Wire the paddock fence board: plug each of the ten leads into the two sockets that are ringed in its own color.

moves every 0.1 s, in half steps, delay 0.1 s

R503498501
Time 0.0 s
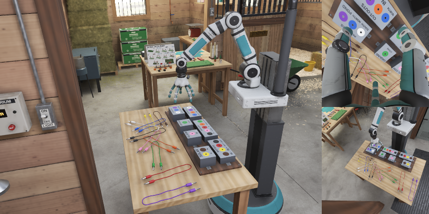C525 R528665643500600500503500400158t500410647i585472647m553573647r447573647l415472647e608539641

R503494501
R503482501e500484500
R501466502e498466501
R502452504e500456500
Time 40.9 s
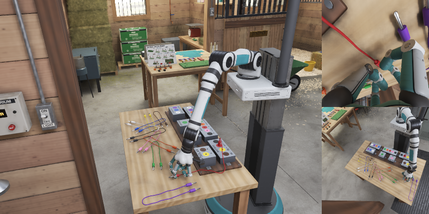C525 R513719506473596493407472477049t500528598i526492608m520528647r480528647l474491608e573576556

R502428504
R502446504
R503476501t500500501
hold
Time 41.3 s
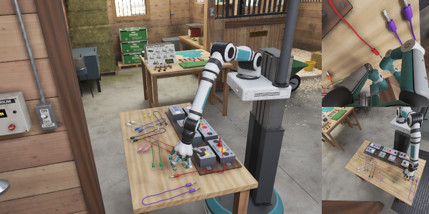C525 R513706506473596493407472477049t500528599i526492608m520528647r480528647l474491608e575568558

hold
R502498504501500502500
R504498505498500510500
R506498504495500518500
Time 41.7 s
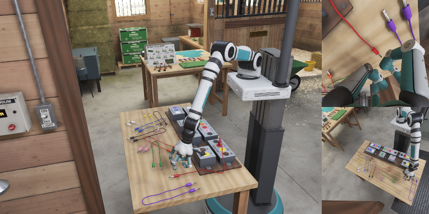C525 R513707506473596493407472477049t500528600i526492608m520528647r480528647l474491608e575568558

R505498502495498519500
R505500502497498519500
R505502502496500517500
R505500502496500515500
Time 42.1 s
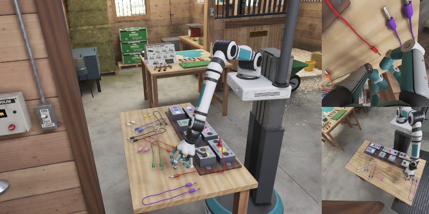C525 R513707506459591490412458477049t500528600i526492608m520528647r480528647l474491608e578566556

R503500503496498515500
R503500503496498517500
R505502502495498519500
R505502502494498520500
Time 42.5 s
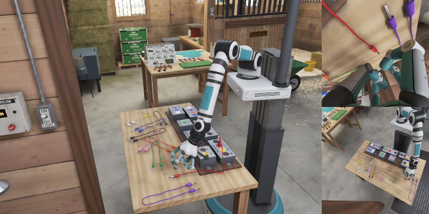C525 R513707506449585487418447478049t500528600i526492608m520528647r480528647l474491608e579567555

R504502500495500513500
hold
hold
hold
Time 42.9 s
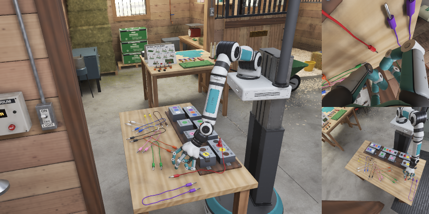C525 R514708506443581484422441479049t500528600i526492608m520528647r480528647l474491608e580568554

R503530503
R505560502
R503564503
R503546501
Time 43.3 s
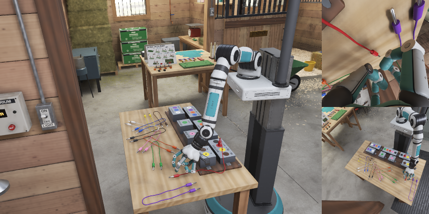C525 R514717506443581485422441479049t500528600i526492608m520528647r480528647l474491608e579576552

R503530503
R503518503
R501508502
hold
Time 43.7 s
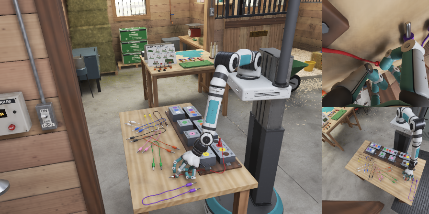C525 R514723506443581485422441479049t500528600i526492608m520528647r480528647l474491608e578581551

hold
hold
Rm497495501r503496501
hold
Rr503496501
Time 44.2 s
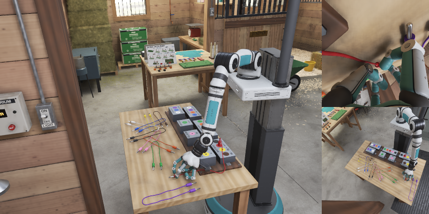C525 R514723506443581484422441479047t500528600i526492608m519527647r481526647l474491608e578581551

Rm497496501r503496501
Rm496496501r503496501
Rm496496501r503496501
Rm496495500r504494499
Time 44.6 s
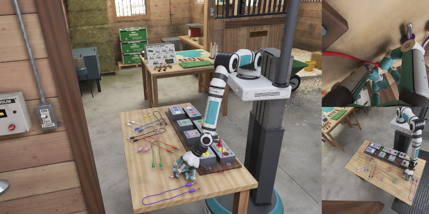C525 R514723506443581484422441479039t500528600i526492608m516522649r484522649l474491608e578581551

Rt500500499m495493499r505493498
Rm495493498r505493498
Rm494492497r506493498
Rt500500501r507494497
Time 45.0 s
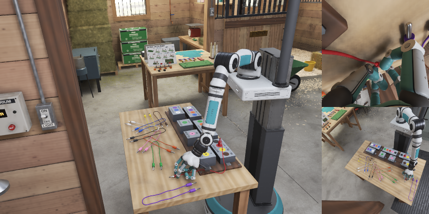C525 R514723506443580484422441479031t500528599i526492608m513516649r486516648l474491608e578581551

Rm495494497r509494496
Rr512494495
Rr513495494
R503500503r514495494
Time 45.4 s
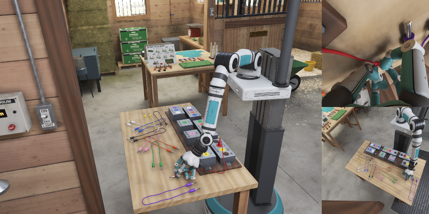C525 R514723506443580484422440479028t500528600i526492608m514514648r488514648l474491608e578581551

R503496503
R503490503
R503478503
R501462502499502503500
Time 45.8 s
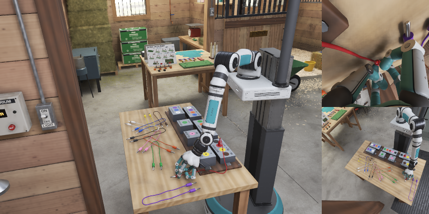C525 R514722506443581485422441479026t500528600i526492608m517512648r492511646l474491608e578580551

R500440500503510503500
R502420499507518501500
R502406499508522499500
R503404501508524494500
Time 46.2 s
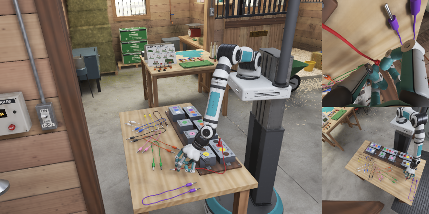C525 R514705506441580494421441485026t500528600i526492608m517511648r492511646l474491608e583567552

R503434501504518494500
R503474501
hold
hold
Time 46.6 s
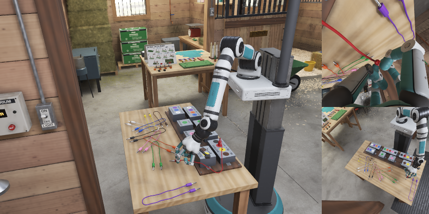C525 R514697506443582500418443491026t500528600i526492608m517511648r492511646l474491608e584562553

hold
B493499500
R502496504 B480497500
B469495500
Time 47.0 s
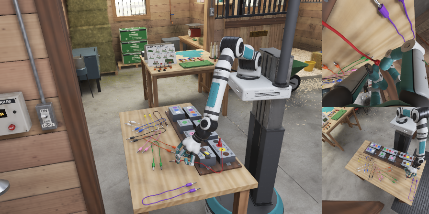C525 R515698506443582500418443491026t500528600i526492608m517511648r492511646l474491608e585562553

B468495500
B479497500
hold
hold
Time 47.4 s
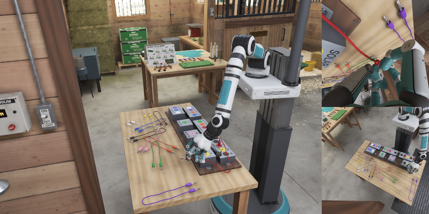C525 R529696508442582500419442491026t500528600i526492608m517511648r492511646l474491608e598562556

hold
hold
hold
hold
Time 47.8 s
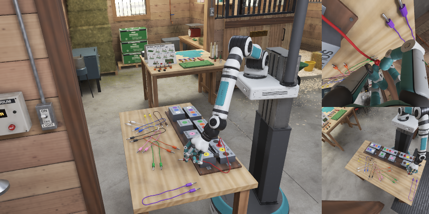C525 R526697508443582500418443491026t500528600i526492608m517511648r492511646l474491608e597562556

hold
hold
hold
hold
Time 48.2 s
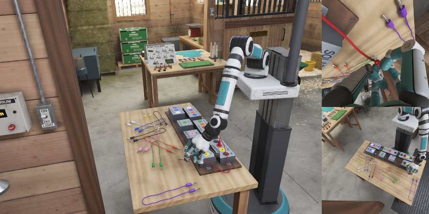C525 R526697508443582500418443491026t500528600i526492608m517511648r492511646l474491608e597562556

R512464528503508492500
R521434554508518483500
R527434571508522477500
R531452582508522473500
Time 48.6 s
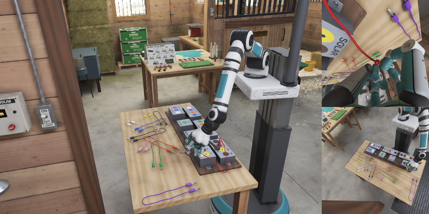C525 R530687518452587509412452498026t500528600i526492608m517511648r492511646l474491608e598551561

R530466585507522471500
R530474583504522470500
R528478579502520469500
R526482576497520468500
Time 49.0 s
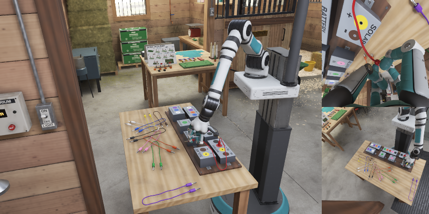C525 R536682533471594517405469509026t500528600i526492608m517511648r492511646l474491608e598544568

R526486576495522469500
R525488572494522470500
R523488568490522472500
R524490566488522472500
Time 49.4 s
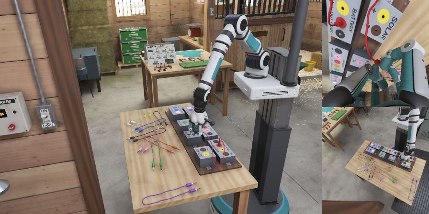C525 R542680549496599515404492525026t500528600i526492608m517511648r492511646l474491608e595538578

R523492564487524475500
R523494562485524476500
R519494559483524477500
R519496559482524479500
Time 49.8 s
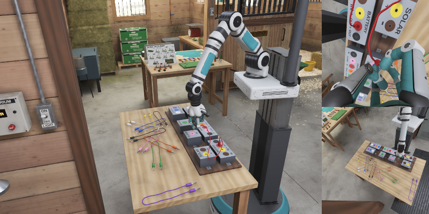C525 R547678562516599503410513541026t500528600i526492608m517511648r492511646l474491608e591535589

R521498558481524482500
R519498555481526482500
R519498553480526485500
R520500552481526486500
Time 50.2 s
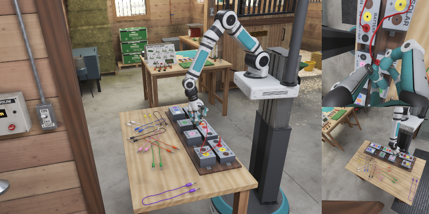C525 R551678573528595485423532555026t500528600i526492608m517511648r492511646l474491608e587534600

R520498550482528488500
R519500549480528489500
R519502549481528491500
R518502547481530491500
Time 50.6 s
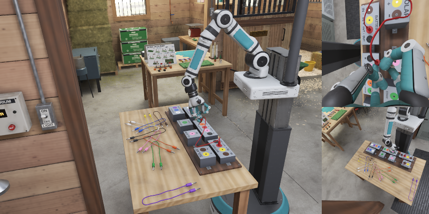C525 R555678583531588465438547563026t500528600i526492608m517511648r492511646l474491608e585534611

R517502545482530493500
R517504545482530495500
R519504544482532495500
R521504543483532496500
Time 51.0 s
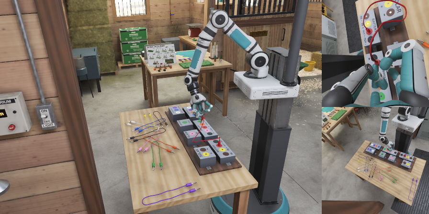C525 R559679593524579444459560568026t500528600i526492608m517511648r492511646l474491608e583535626

R520506541484532498500
R518508540484532498500
R517508539486532497500
R518508536486532497500
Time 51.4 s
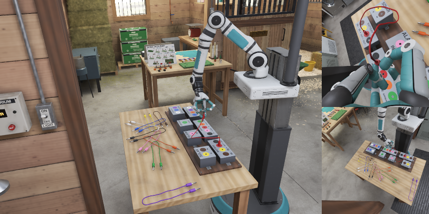C525 R562681602509572431478569569026t500528600i526492608m517511648r492511646l474491608e582538638

R518512536487534499500
R518516536487534501500
R516520532489534500500
R515528529488532498500
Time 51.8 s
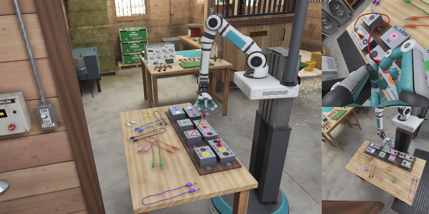C525 R565684609490564424495576565026t500528600i526492608m517511648r492511646l474491608e582543651

R510538518490524498500
R505546507495516498500
R502538499497508499500
R504526498497502499500
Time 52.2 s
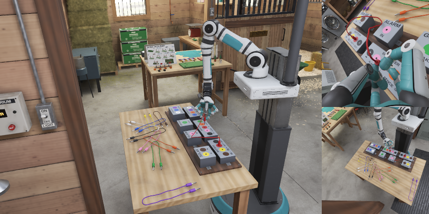C525 R565692611481561423505579561026t500528600i526492608m517511648r492511646l474491608e580551658

R503512501499500498500
R503502501
hold
hold
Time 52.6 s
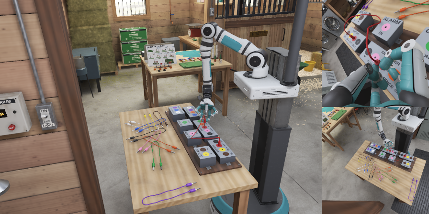C525 R565695611482560422506580560026t500528600i526492608m517511648r492511646l474491608e578555660

hold
hold
R502498499
R501498497
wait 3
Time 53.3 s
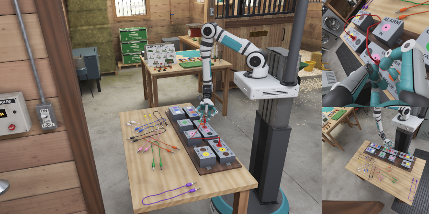C525 R565695611482560422506580560026t500528600i526492608m517511648r492511646l474491608e578555659

R502498499
R498498496 B498498500
R492498492 B495496500
R489498490 B493494500
R485498487 B491493500
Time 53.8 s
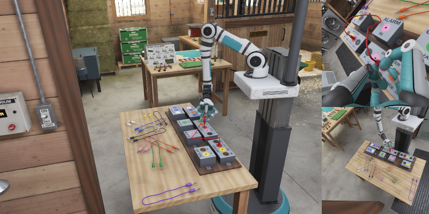C525 R565695610482560422506579560026t500528600i526492608m517511648r492511646l474491608e578555659

R482498484 B490492500
R481498482 B489491500
R481500482 B489491500
R482500484 B490491500
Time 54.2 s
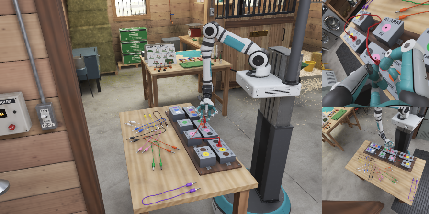C525 R565695611482560422506580560026t500528600i526492608m517511648r492511646l474491608e580555658

R483498486 B491492500
R485498487 B492493500
R489498490 B493495500
R495498493 B496497500
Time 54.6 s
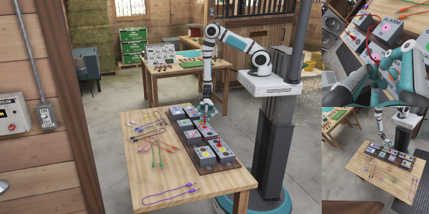C525 R565695611482560422506580560026t500528600i526492608m517511648r492511646l474491608e582555658

R498498496 B498499500
hold
hold
hold
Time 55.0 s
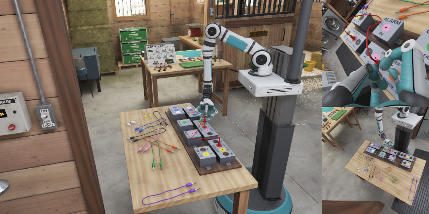C525 R565695610482560422506580560026t500528600i526492608m517511648r492511646l474491608e583555657

hold
R503500503496500502500
R504502505492500501500
R503502503492500501500
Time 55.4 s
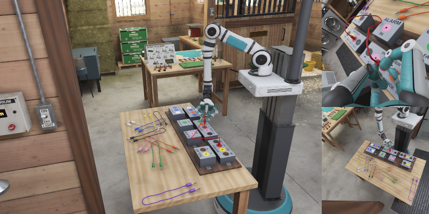C525 R565695611482558421505581558026t500528600i526492608m517511648r492511646l474491608e582557659

R503502501
R502506499
R502508499
R503510501
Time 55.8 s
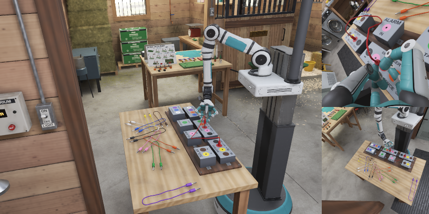C525 R566696611481556420505582557026t500528600i526492608m517511648r492511646l474491608e582559660

R501512502
hold
hold
hold
